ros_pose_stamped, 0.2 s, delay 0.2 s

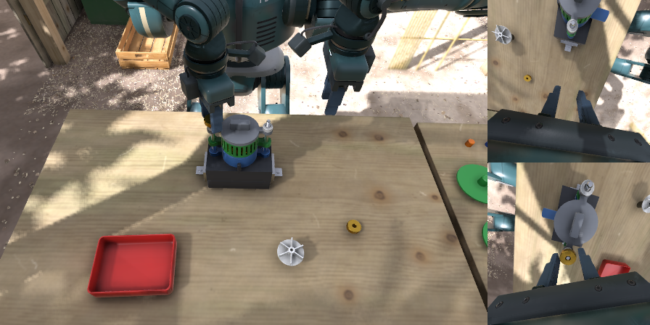R 393 -48 186, 1 0 -100, 88 47 1, 36. L 374 177 221, -1 0 -100, -100 0 1, 32. Base. Camera 822 7 640, -58 1 -81, -1 100 2
right_pose: {position: {x: 0.3931, y: -0.0485, z: 0.1862}, orientation: {x: 0.517, y: 0.856, z: 0.002, w: 0.002}}
right_gripper: {position: 0.0358}
left_pose: {position: {x: 0.3739, y: 0.1768, z: 0.2210}, orientation: {x: 0.706, y: -0.708, z: -0.003, w: 0.001}}
left_gripper: {position: 0.0319}
base: {forward: 0.0000, left: 0.0000, turn_left: 0.000}

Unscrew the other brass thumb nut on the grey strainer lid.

right_pose: {position: {x: 0.3929, y: -0.0487, z: 0.1858}, orientation: {x: 0.726, y: 0.688, z: 0.002, w: 0.002}}
right_gripper: {position: 0.0178}
left_pose: {position: {x: 0.3738, y: 0.1767, z: 0.2211}, orientation: {x: 0.706, y: -0.708, z: -0.003, w: 0.001}}
